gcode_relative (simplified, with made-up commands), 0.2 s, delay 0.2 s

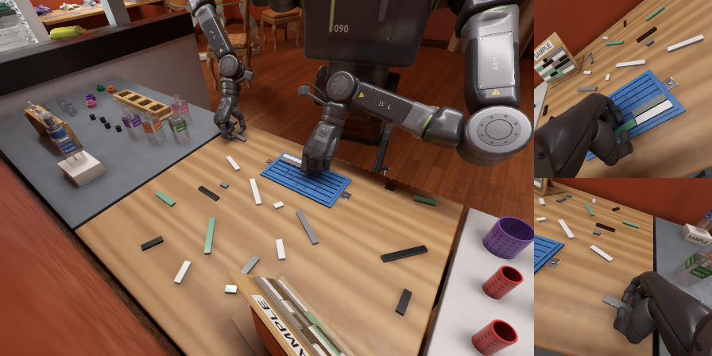R 197 -322 0, -1 36 -93, 94 -31 -13, 2, tips 18 33 106, 19 58 108, 7 43 66, -10 41 58, -22 41 53. L 263 -34 11, -13 -6 -99, -98 16 12, 7, tips 18 -31 106, 18 -63 108, 7 -43 74, -10 -41 66, -21 -39 59. Base. Camera 809 127 490, -64 -37 -67, -45 89 -6

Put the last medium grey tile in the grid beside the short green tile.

T1 G91 G1 X0.0 Y0.0 Z0.0 A0.0 B0.0 C0.0 S0.0
T1 M100 (middle) 0.0 1.0 -0.5
T1 M100 (ring) 0.1 1.2 -1.0
T2 G91 G1 X-11.1 Y-14.6 Z0.8 A-0.1 B-0.5 C-0.1 S7.5
